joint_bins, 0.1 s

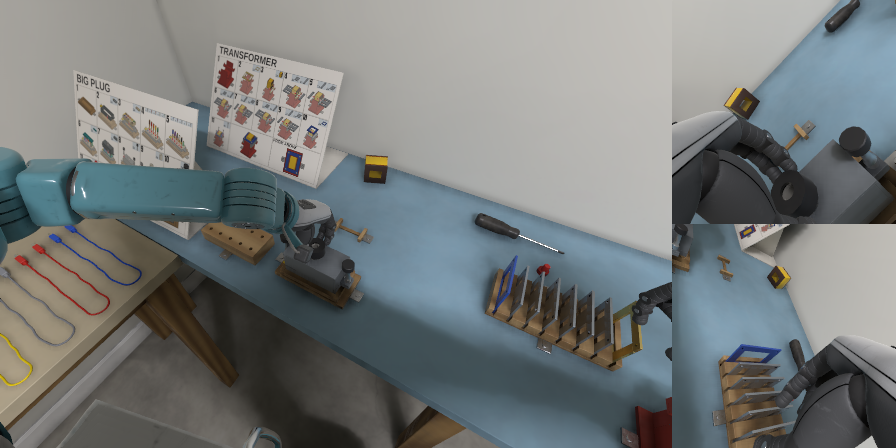R joints 78 94 -83 130 80 -46 9, 379 -337 193, 1 0 -100, 87 50 1, 18, tips 15 24 124, 15 70 125, 7 43 74. L joints 77 50 -93 119 40 -61 63, 460 154 107, -1 0 -100, -95 32 1, 41, tips 15 -19 124, 24 -75 126, 7 -75 126. Torso joints 382. Base. Head 15 48. Camera 120 21 577, 65 17 -74, 26 -97 0

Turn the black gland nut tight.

128 128 128 128 128 128 128 49 128 128 128 128 128 128 128 128 128 123 116 133 126 121 95 162 110 128 128 128 128 128 128 128 128 128 128 128 128 128 128 128
